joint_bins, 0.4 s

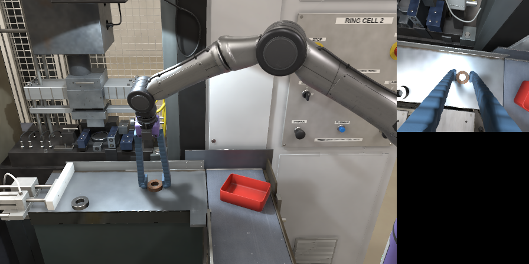R joints -27 57 63 -16 57 80, 896 343 27, 17 -17 -97, -70 -71 0, 58. Torso joints 207. Camera 13 1017 833, 61 -63 -47, -72 -69 0

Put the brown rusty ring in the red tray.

128 129 126 128 130 127 64 128
